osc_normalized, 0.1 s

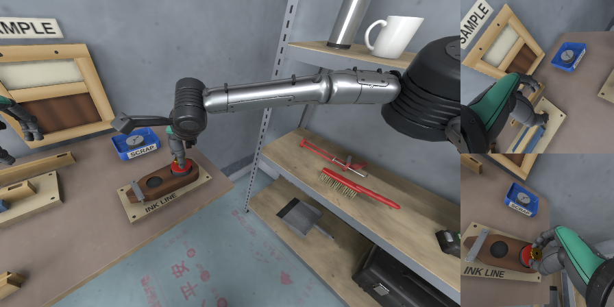R 571 3 77, -2 1 -100, 98 19 -2, 23, tips 16 28 124, 24 66 126, 6 66 125, -10 41 57, -21 40 52. L 574 301 157, 0 0 -100, -100 1 0, 60, tips 15 -9 124, 23 -84 126, 6 -84 125, -10 -40 66, -21 -39 59. Base. Camera 215 -23 392, 73 -23 -64, -24 -97 7

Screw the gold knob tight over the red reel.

[0.007, -0.001, -0.002, -0.009, -0.003, -0.359, 0.83, -0.006, 0.002, 0.000, 0.000, 0.000, 0.000, 0.000, 0.000, 0.000, -0.003, 0.004, -0.006, 0.000, 0.000, 0.000, 0.000, 0.000, 0.000, 0.000, 0.000, 0.000, -0.24, 0.000, 0.000, 0.000, 0.000, 0.000, 0.000, 0.000, 0.000, 0.000, 0.000, 0.000, 0.000, 0.000, 0.000, 0.000, 0.000, 0.000, 0.000]
